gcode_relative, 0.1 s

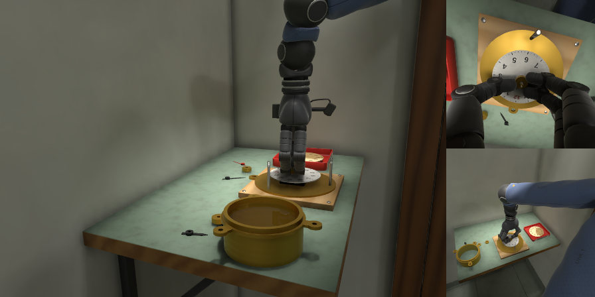R 686 -15 45, 1 0 -100, -82 58 -1, 13, tips 0 -19 158, 15 18 161, -15 15 161. Base. Camera 41 374 279, 92 -31 -23, -33 -94 -3

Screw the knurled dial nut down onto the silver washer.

G91 G1 X-0.3 Y-0.9 Z0.0 A-0.1 B0.0 C-10.5 S0.0
